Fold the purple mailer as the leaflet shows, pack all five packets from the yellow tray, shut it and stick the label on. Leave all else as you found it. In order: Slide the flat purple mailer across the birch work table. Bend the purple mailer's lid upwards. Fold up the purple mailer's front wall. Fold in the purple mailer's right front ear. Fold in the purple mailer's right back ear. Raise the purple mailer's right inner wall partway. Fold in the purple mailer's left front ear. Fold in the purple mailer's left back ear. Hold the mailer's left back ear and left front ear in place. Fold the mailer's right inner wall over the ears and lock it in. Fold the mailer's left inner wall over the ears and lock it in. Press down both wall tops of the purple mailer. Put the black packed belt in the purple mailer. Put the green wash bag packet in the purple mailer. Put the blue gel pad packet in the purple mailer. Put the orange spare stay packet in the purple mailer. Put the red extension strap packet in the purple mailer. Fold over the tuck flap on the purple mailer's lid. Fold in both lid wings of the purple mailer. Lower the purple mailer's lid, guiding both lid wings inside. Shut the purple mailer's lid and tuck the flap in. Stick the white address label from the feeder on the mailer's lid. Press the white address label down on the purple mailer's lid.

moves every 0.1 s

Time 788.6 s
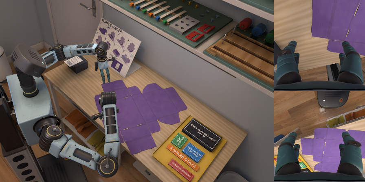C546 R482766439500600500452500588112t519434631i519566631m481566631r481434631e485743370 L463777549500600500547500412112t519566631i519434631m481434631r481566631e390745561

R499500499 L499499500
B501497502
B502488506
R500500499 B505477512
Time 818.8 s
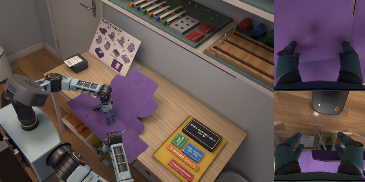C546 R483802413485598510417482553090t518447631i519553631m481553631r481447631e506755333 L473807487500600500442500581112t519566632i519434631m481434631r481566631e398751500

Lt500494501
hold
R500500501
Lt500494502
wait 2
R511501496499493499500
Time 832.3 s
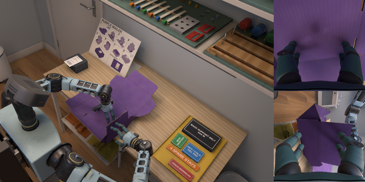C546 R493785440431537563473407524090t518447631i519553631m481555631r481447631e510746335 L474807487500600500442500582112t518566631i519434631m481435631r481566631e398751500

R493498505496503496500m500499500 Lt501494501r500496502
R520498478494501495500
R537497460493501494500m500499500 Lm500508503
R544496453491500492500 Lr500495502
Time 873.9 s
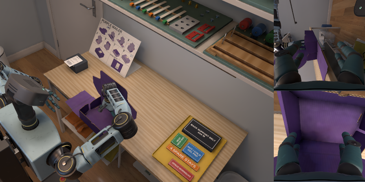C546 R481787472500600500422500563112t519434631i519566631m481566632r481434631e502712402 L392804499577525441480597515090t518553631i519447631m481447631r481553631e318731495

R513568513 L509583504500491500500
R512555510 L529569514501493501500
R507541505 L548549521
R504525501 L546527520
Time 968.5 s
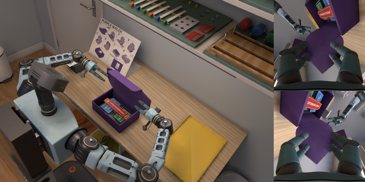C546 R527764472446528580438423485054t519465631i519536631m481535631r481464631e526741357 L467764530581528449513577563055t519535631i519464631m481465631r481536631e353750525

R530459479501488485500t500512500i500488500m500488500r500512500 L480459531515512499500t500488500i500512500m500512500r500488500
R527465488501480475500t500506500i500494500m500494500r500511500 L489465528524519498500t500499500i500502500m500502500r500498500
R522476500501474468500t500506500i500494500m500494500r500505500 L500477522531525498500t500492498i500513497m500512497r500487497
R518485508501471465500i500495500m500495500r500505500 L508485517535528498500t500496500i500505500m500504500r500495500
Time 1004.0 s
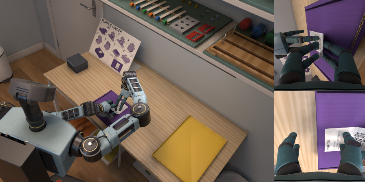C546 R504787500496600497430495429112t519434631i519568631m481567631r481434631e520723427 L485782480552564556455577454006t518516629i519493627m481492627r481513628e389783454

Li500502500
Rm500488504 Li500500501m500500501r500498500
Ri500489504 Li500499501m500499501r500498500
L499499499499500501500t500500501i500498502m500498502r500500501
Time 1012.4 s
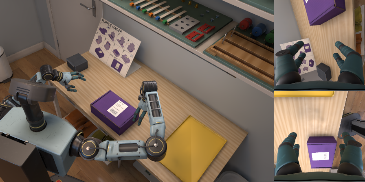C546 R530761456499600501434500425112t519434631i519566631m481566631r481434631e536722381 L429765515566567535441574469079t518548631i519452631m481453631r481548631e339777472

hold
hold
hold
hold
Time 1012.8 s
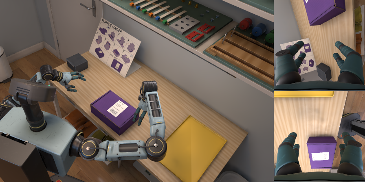C546 R530761456500600500434500425112t519434631i519566631m481566631r481434631e536722381 L429765515566567535441574469079t518548631i519452631m481453631r481548631e339777472

hold
hold
hold
hold
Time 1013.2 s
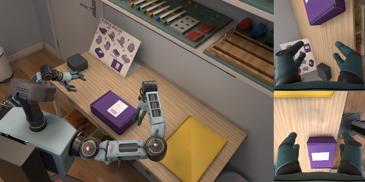C546 R530761456500600500434500425112t519434631i519566631m481566631r481434631e536722381 L429765515566567535441574469079t518548631i519452631m481453631r481548631e339777472

done
